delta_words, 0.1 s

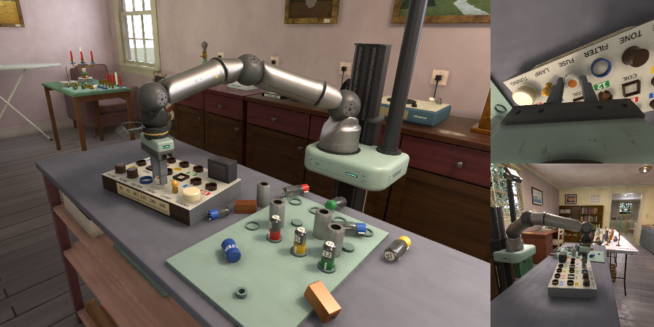R -231 377 816, 0 100 0, -63 0 77, 33. Base. Camera 460, 1 37 93, 100 -2 0

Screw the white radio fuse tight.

R right 1 tipaway 0 open 13
